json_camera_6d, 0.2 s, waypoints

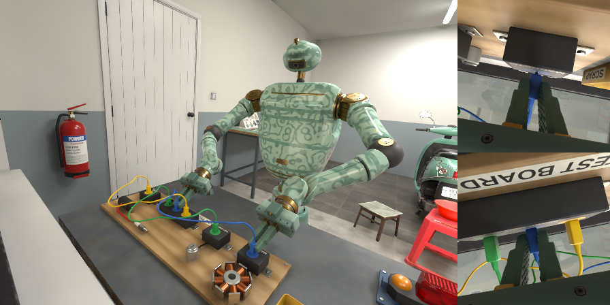R -173 176 724, -49 61 -62, 85 19 -48, 12. L 70 236 536, -67 57 -48, 68 22 -70, 12. Base. Camera 423, 7 -97 -24
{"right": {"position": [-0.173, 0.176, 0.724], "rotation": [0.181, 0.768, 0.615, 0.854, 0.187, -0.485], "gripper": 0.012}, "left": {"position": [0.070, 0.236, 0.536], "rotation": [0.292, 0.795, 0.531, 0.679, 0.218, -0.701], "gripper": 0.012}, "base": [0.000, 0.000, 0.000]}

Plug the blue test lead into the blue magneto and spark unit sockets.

{"right": {"position": [-0.173, 0.185, 0.726], "rotation": [0.191, 0.756, 0.626, 0.854, 0.186, -0.485], "gripper": 0.000}, "left": {"position": [0.069, 0.249, 0.539], "rotation": [0.304, 0.783, 0.542, 0.679, 0.221, -0.700], "gripper": 0.000}, "base": [0.000, 0.000, -0.001]}
